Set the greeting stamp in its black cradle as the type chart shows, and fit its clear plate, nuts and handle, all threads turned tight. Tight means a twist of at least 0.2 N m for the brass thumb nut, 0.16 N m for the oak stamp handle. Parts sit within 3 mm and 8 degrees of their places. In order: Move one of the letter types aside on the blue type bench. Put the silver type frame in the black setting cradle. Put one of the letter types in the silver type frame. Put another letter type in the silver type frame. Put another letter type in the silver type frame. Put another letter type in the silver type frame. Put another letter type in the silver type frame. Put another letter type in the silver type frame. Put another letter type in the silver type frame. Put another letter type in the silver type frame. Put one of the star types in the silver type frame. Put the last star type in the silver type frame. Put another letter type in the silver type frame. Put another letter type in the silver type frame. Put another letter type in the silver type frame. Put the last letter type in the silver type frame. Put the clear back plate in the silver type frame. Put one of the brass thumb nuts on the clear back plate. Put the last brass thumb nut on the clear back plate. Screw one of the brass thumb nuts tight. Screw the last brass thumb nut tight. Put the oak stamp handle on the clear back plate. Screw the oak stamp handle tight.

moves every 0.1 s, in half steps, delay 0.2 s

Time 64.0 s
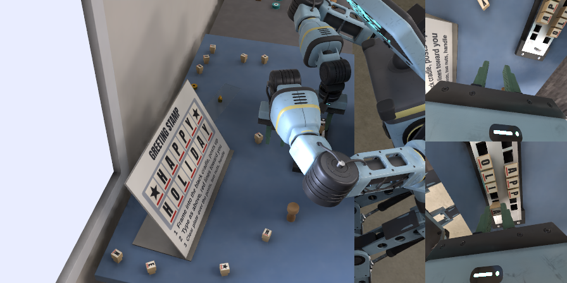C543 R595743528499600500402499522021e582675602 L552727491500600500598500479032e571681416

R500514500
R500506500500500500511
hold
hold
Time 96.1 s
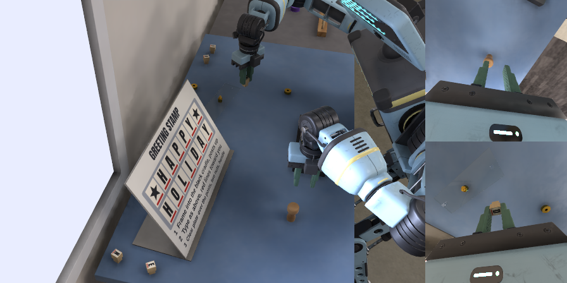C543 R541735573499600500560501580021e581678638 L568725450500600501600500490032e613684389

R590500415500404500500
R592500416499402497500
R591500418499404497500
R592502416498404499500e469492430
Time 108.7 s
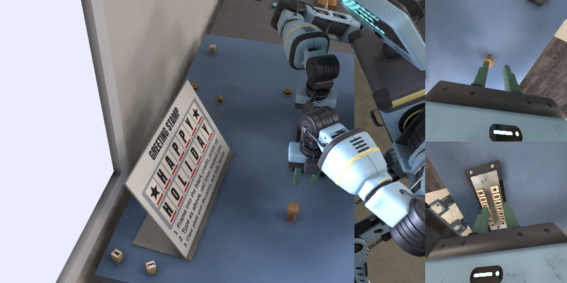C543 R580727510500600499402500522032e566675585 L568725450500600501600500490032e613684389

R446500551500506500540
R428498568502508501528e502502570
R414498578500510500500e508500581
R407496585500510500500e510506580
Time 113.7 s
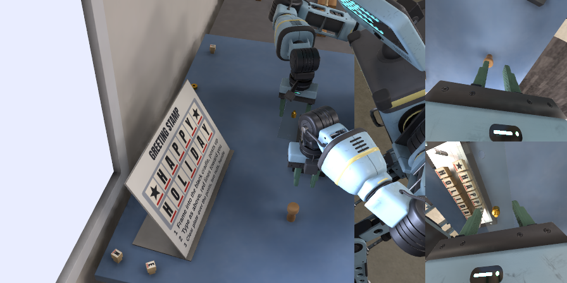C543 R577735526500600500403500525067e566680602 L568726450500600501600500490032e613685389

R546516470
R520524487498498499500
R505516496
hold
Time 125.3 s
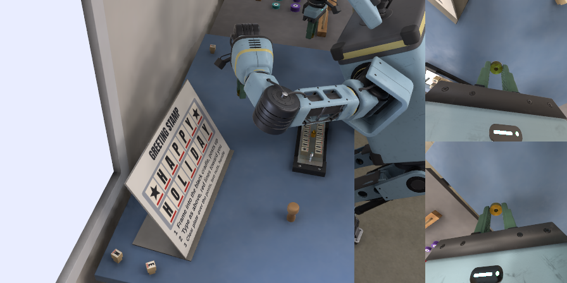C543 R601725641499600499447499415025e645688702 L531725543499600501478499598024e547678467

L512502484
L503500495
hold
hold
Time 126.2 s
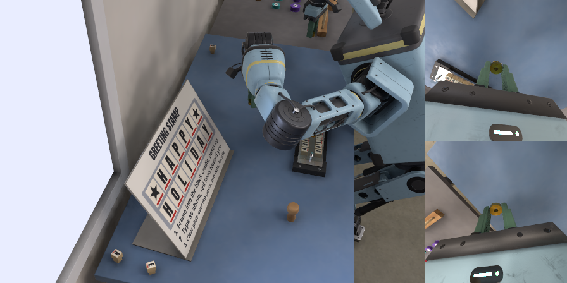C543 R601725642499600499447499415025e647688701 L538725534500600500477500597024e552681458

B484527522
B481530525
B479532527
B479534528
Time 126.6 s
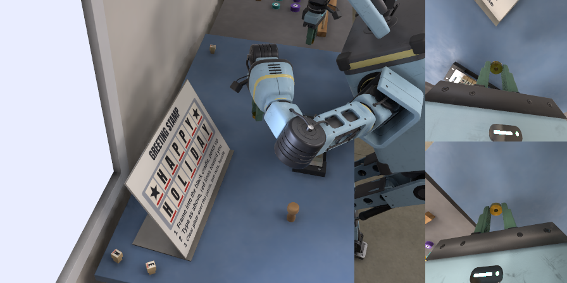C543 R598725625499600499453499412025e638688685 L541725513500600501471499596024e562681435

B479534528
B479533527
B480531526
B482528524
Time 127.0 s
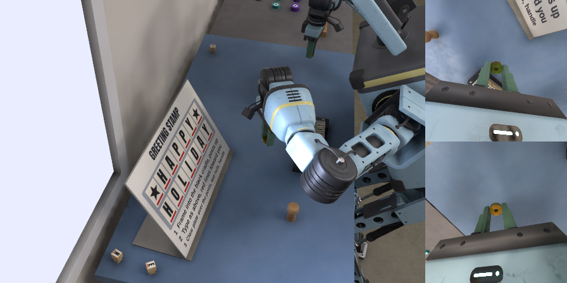C543 R595725604499600500459499409025e631688670 L547725488500600501464499593024e572681415

B485524520
B489519516
B492514511
B495508507
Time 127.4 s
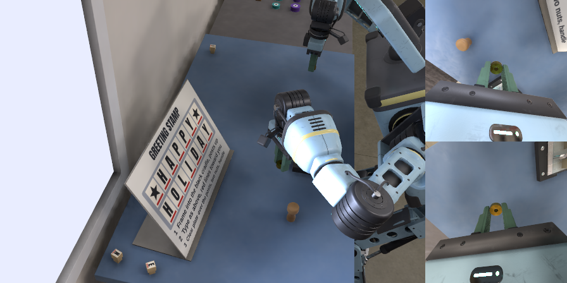C543 R594725582499600500467499406025e624688650 L555725463500600501457499590024e586681391

hold
hold
hold
L500500500
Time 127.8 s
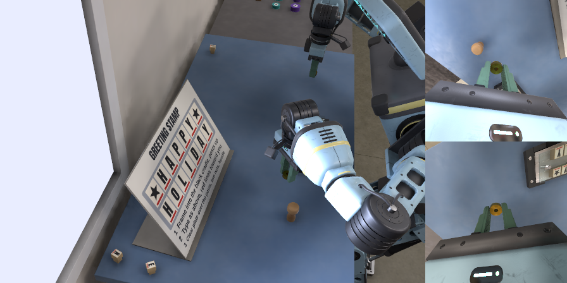C543 R594725578499600500469499405025e623688647 L557725458500600501455499589024e589681388

hold
hold
hold
R499500490500488500500 L510498514500496500500
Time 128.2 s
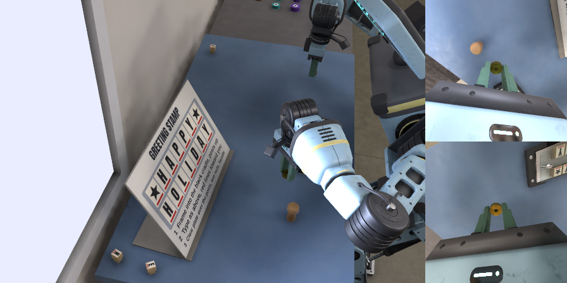C543 R593725578499600499469499405025e623688647 L557725458500600501455499589024e588681388

R499498476500472500500 L521498530500492500500
R499496461500456500500 L533498552500488500500
R500496448500440500500 L546496570500484500500
R499498435500424500500e440496452 L556494583500480500500e454464556
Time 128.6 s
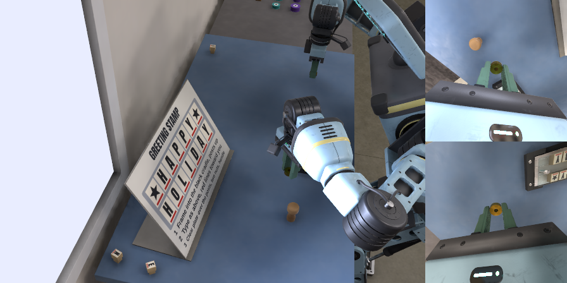C543 R593725576499600499478499402025e621688646 L560725461500600501452499588024e587680389

R500496426499414502500e437490443 L561496594501476498500e450454575
R500494422499412502500e442474442 L563502595501476498500
R499496421499410502500e444476436 L560512591500478500500
R499506423500410500500 L547536568501484498500
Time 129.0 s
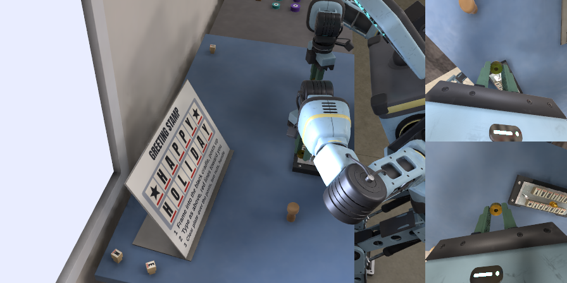C543 R593724562499600500533500406025e608687635 L571724479499600500440499580024e577672402

R499518428500416500500 L530558543501488498500
R499542447499440502500 L513556520
R499560468499466502500 L505540508
R501556487499484502500e494528491 L502520504
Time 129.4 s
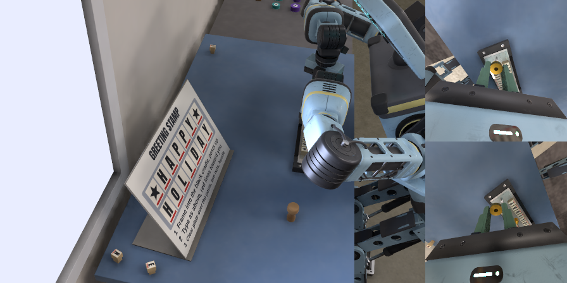C543 R592726545500600500585500447025e596687620 L582732495500600500430500571024e568669419

R499538497
R500518500
R502506501
hold
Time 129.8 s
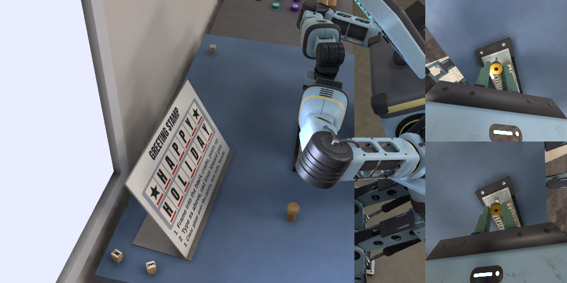C543 R592737541499600499593501462025e593693617 L582737496500600500429500571024e566671421

hold
hold
R500504500500478500500 L499506502500478500500
R500510500500460500500 L499514502500460500500
R502514501500472500500 L499516502500472500500
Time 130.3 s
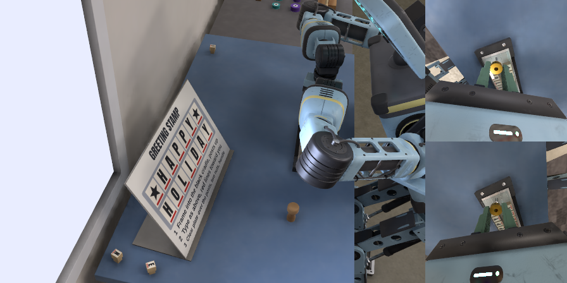C543 R592738541499600499592501462025e593694617 L582737496500600500429500571024e566671421

R503514499 L499512502
R501512498500498500500 L500512500
R501518498501508498500 L500518500500508500500
R500520500499548497500 L500518500500550500500
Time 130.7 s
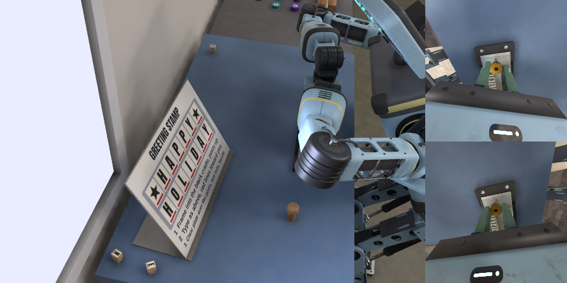C543 R592740541499600499598501480025e593696617 L582739496500600500417500556024e566672422

R500516500499592497500 L498506499502592501500e499508497
R499508502500612500500 L498504499502612501500
R497500501500616500500e501488506 L498504499500616500500
R496502502499616497500 L497504501500616500500
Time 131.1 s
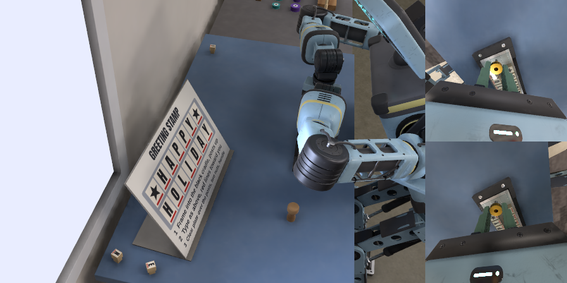C543 R593742541499600499585500448025e593697617 L582741496500600501442499581024e565674422

R498502503498616499500 L497504501502616501500e498512499
R499500502500614500500 L497504501502616501500
R499500502500614500500e501492503 L497504501500616500500
R499500502498614499500 L497504501500616500500
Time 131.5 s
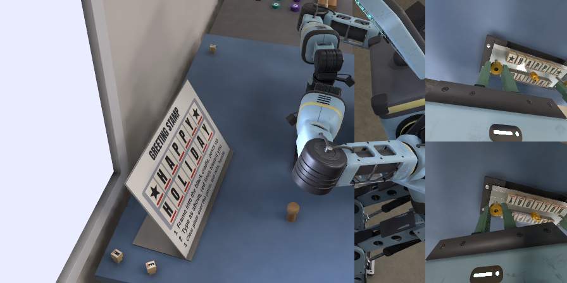C543 R592742541499600499513499401024e594695618 L583742496500600501525499597024e564677421

R499500502499614497500e502490504 L497504501502616501500e498514499
R499500502499616497500 L496504502502616501500
R499500502500616500500 L496504502502618501500
R502500501500616500500e502490501 L496504502500618500500e499510502
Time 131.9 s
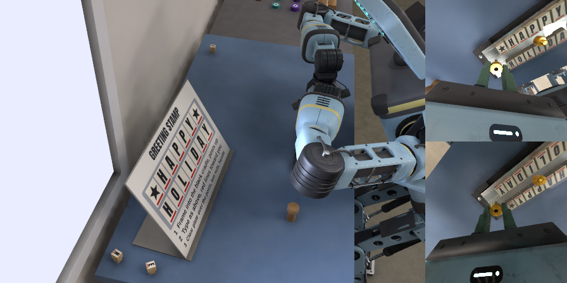C543 R592742541499600499425499434024e594693618 L582742496500600500595500532024e564680421

R500502500499616497500 L496504502500616500500
R500502500499614497500 L496504502502614501500
R500500500501614498500e500488500 L496504502502616501500e500512500
R500500500500614500500 L498504503502616501500
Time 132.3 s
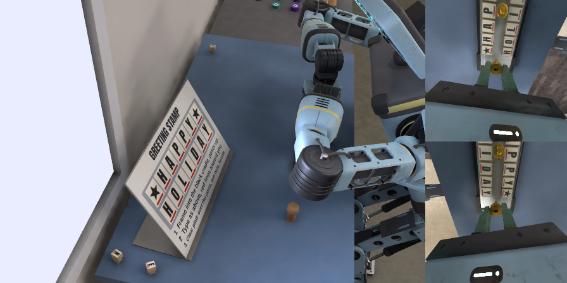C543 R593742541499600499400499506024e594692618 L582742496500600500590500457024e563682421

R501500498498616499500 L498504503502618501500
R501500498498614499500e501486498 L498504503502616501500e496510500
R501500498499614497500 L498504503502616501500
R499500497499614497500 L498504503503616499500
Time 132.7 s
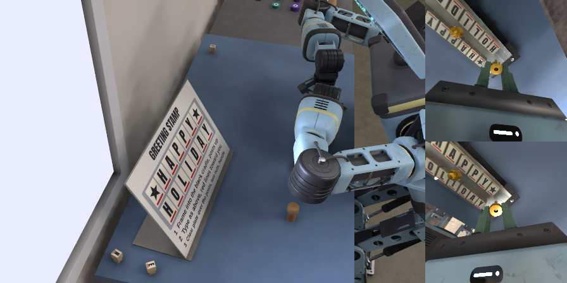C543 R593742541499600500441500581024e594690618 L582742496500600500524500403024e563685421

R498500499498616499500 L499504502503618499500e500512500
R498500499498616499500e502486497 L499502502502618501500
R498500499498614499500 L499502502502616501500
R497500498500616500500 L499502502502616501500
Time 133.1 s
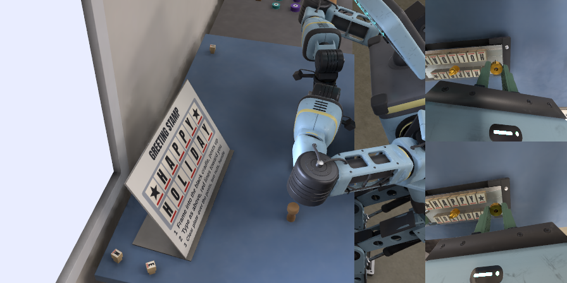C543 R593742541499600500524501597024e594688618 L582742496500600500440500420024e563687421

R497500498501606498500 L499502502500606500500e498512503
R498500499498566499500 L499502502500566500500
hold
L499502502501504498500
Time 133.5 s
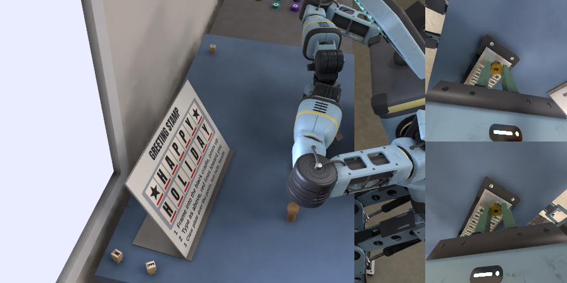C543 R593742541499600500589501545024e594685618 L582742496500600500400500493024e562689422

R498500499500500500500
hold
R498500499500492500510 L499502502500492500510
R497500501500452500508 L497502501500450500508
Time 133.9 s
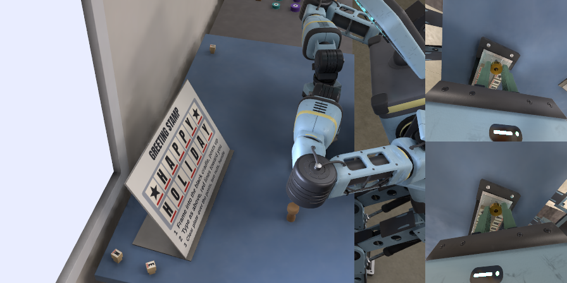C543 R593742541499600499593501536024e595685618 L582742496500600500400500503024e562689421

R498500503500408500500e501506503 L498502499500406500500e502490497
R501500503499388502500 L500500500500388500500
R502498501501386503500 L500498500500386500500
R500498500501384503500 L500498500500384500500e502486494
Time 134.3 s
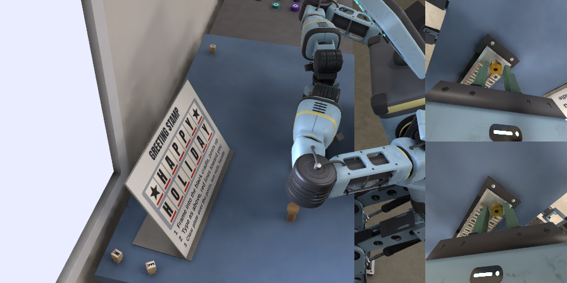C543 R592742541500600499574501567032e595686618 L582742496500600500406500466032e562688421

R500500500500386500500 L498498499500386500500
R500500500500386500500 L500498500498386499500
R500500500501386503500e499506502 L500498500498386499500e500488500
R500498500501384503500 L500498500500384500500
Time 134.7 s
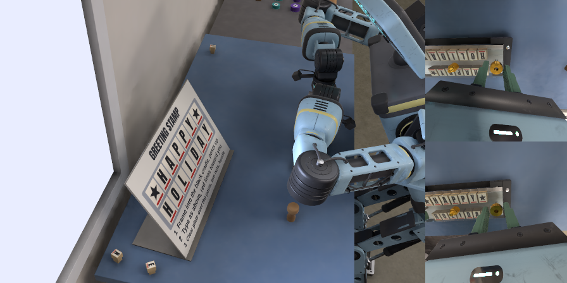C543 R593742541500600499485501599032e594689618 L582742496500600501476500403032e563686421

R500500500500386500500 L501500498500386500500e503490499
R500500500500386500500 L500500500500386500500
R500500500499384502500 L500500500500384500500e503486499
R500500500499384502500e501504503 L500500500500384500500
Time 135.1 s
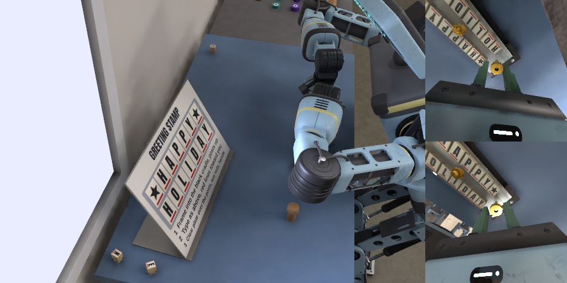C543 R593742541499600499420500560032e594690618 L582742496500600501550501413032e563684421

R500500500502386501500 L500500500498386499500
R500500500502386501500 L500500500499386497500
R500500500500386500500 L500500500500386500500e503484499
R500500500499384502500 L500500500500384500500
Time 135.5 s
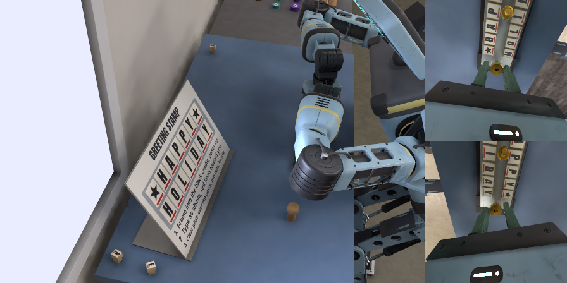C543 R593742541499600500403499477032e594692618 L582742496499600500599501484032e564681421

R500500500499384502500 L500500500500384500500
R500502500502386501500e498504499 L500500500498386499500e502486501
R500500500502386501500 L500500500498384499500
R500500500500386500500 L500500500500386500500
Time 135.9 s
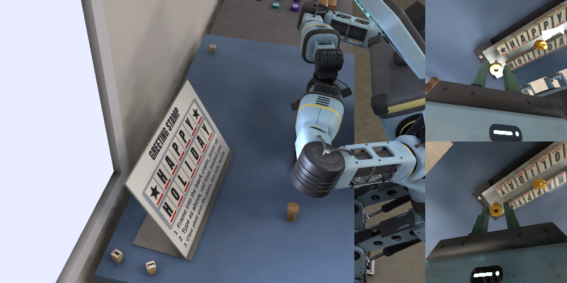C543 R593742541499600499456499410032e594695618 L582742496499600501576500565032e564679421

R500500500499386502500e500506500 L500500500500386500500e503486499
R500500500501384503500 L500500500500384500500
R500500500501384503500 L500500500500386500500
R500500500500384500500 L500500500500386500500e504482500
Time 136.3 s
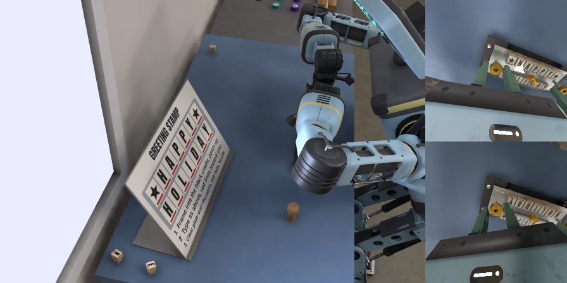C543 R593742541499600499541499409032e594696618 L582742496500600500497500600032e565676421

R500500500500402500481 L500500500500402500481
R500500500500482500500 L502500501500482500500
R500500500500570500500e500490500 L500500500500568500500
R498500499501608498500 L499500502500608500500
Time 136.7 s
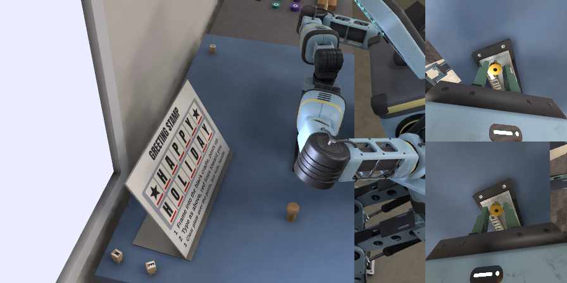C543 R593742541499600499595500469028e594698618 L582742496500600500425499566026e565672422

R500500500501616498500 L499500502502616501500e498510496
R500500500500616500500 L500500500503616499500
R500500500500616500500 L500500500500616500500
R500500500499614497500e502490501 L500500500500614500500e497514498
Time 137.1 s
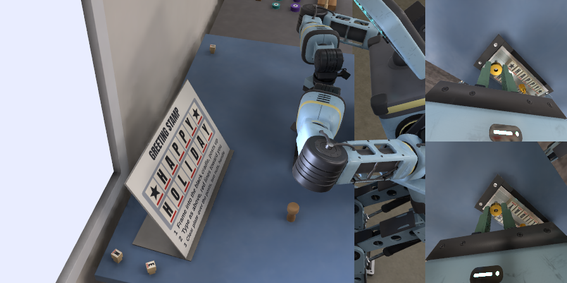C543 R593742541499600500554500416023e594696618 L582742496500600500482500598023e565675422

R500500500498614499500 L500500500503614499500
R500500500500614500500 L500500500502614501500e499510494
R500500500499614497500 L500500500500614500500
R500500500498614499500 L500500500500616500500
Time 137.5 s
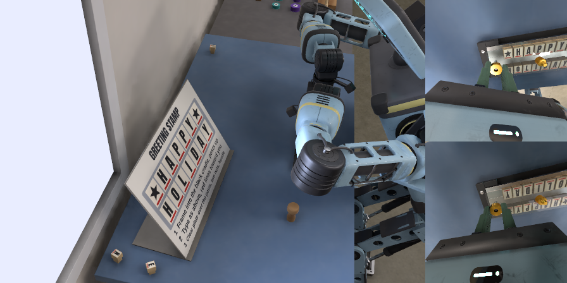C543 R593742541499600500470499405023e594694618 L582742496500600500565500576023e564678421

R500500500498616499500e502488501 L498500499502616501500e499510497
R498500499498616499500 L498500499502614501500
R498500499499614497500 L498500499500614500500
R498500499499614497500 L497500501502616501500e499508497
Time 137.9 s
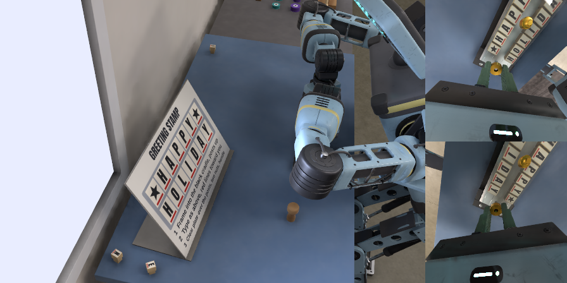C543 R593742541499600500407499463023e594693618 L582742496500600501600500498023e564681421

R500502500498608499500e503488499 L497500501502608501500
R500502500498566499500 L497500501502566501500
R498500499498522499500
hold
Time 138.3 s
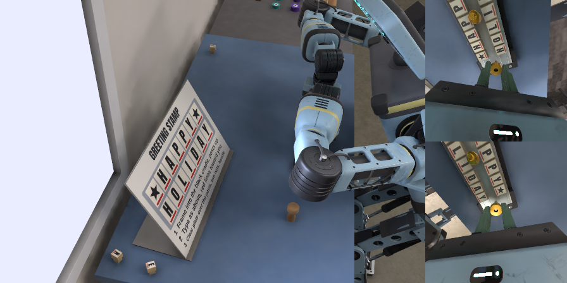C543 R593742541499600500411499545023e594691618 L582742496500600500564500423023e563683421

hold
R498502499500548500500 L497500501502548501500
R498502499498598499500 L497500501502598501500
R498502499498614499500e502490501 L496500502502614501500
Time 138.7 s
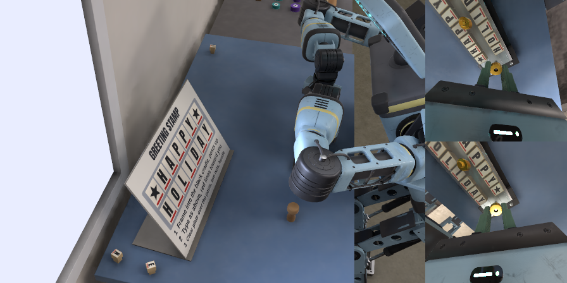C543 R593742541499600500416500554023e594690618 L582742496501600500557500417023e563683421

R497502501498614499500 L496500502502614501500e498506499
R497502501498616499500 L496500502503614502500
R497502501498616499500 L496500502503614502500
R497502501498614499500 L496500502502614501500e499510502
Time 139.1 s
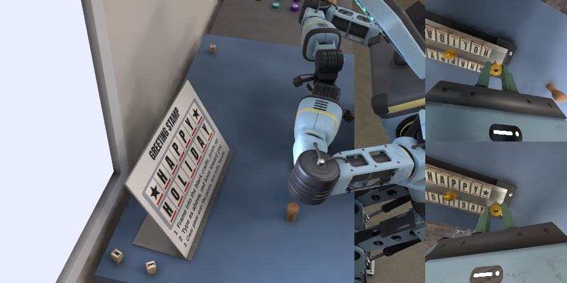C543 R593742541499600500480500598023e594688618 L583742496500600500479500402023e563685421

R499502502498614499500 L497500505502614501500
R499502502500616500500e503484502 L497500505503614499500e499506502
R499502502500600500510 L497500505503600499510
R497500501498518499509 L498500503502518501509
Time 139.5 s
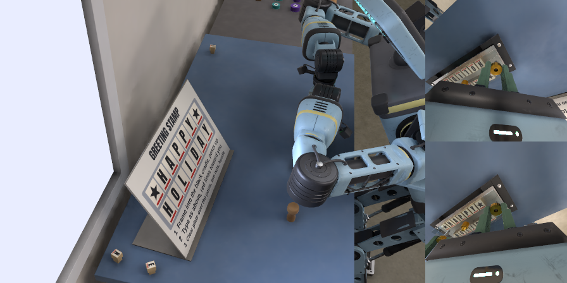C543 R593742541499600500563501578023e594687618 L582742496500600500412500453023e562688421

R497500501500430500500 L499500502500430500500e500492496
R500500500499392502500 L500500500500392500500
R503500499499386502500 L501500498500386500500
R502500501501386503500e498508499 L502500501500386500500e504488498
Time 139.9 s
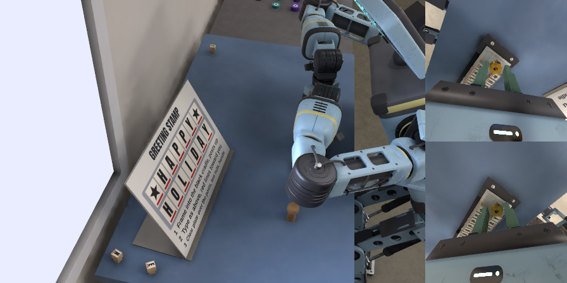C543 R592742541500600500574501567032e594686618 L582742496500600500406500467032e562688421

R500500500501384503500 L500500500500384500500
R500500500500384500500 L500500500501386498500
R500500500500386500500e499504497 L500500500501386498500e500490500
R498500499501386503500 L500500500498386499500
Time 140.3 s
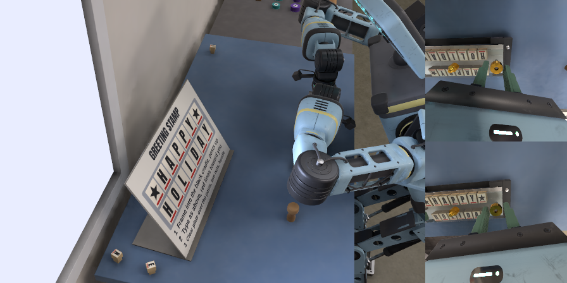C543 R593742541499600499496501600032e594689618 L582742496499600501465500406032e563686421

R500500500501384503500 L500500500498384499500e502484501
R500500500500386500500 L500500500500384500500
R500500500500386500500 L500500500500386500500
R500500500500386500500e500506500 L500500500498386499500
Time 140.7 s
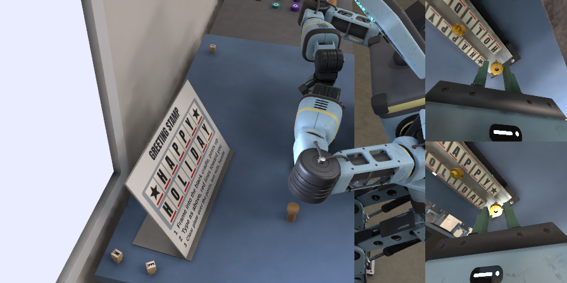C543 R593742541499600500414499551032e594691618 L582742496500600501560501420032e563683421

R500500500500386500500 L500500500498386499500
R500500500499386502500 L500500500500386500500e503486499
R500500500501384503500 L500500500500384500500
R500500500501384503500 L500500500500386500500
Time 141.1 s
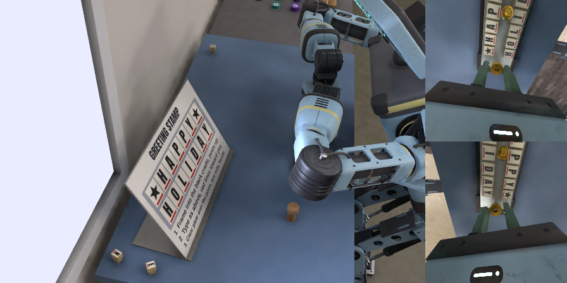C543 R592742541500600499403500477032e594692618 L582742496500600500599500483032e563682421

R500500500500386500500e500504500 L500500500500386500500e503486499
R500500500500386500500 L500500500499384497500
R500500500501386503500 L500500500499386497500
R500500500501384503500 L500500500500384500500e503486502
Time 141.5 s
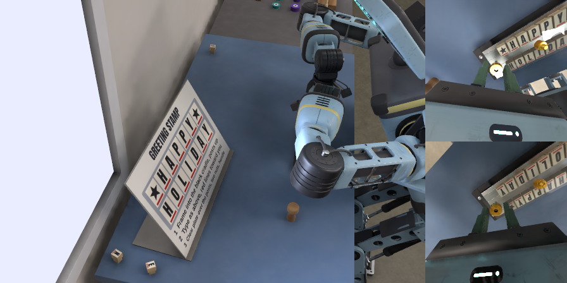C543 R593742541499600499465499406032e594695618 L582742496499600501568500573032e564678421

R500500500502384501500 L500500500500384500500
R500500500500386500500e498502499 L500500500500386500500e502484501
R500500500500386500500 L500500500498386499500
R500500500502386501500 L500500500498386499500
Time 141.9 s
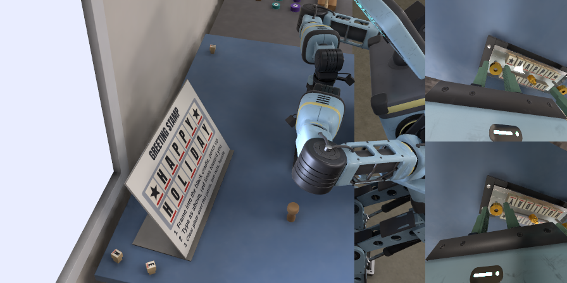C543 R593742541499600500542500409032e594696618 L582742496500600501497499600032e565676421

R500500500501402503481 L500500500500402500481e504486500
R500500500500482500500 L501500498500482500500
R500502500501570498500e500490500 L500500500502570501500
R499502502501608498500 L499500502502608501500
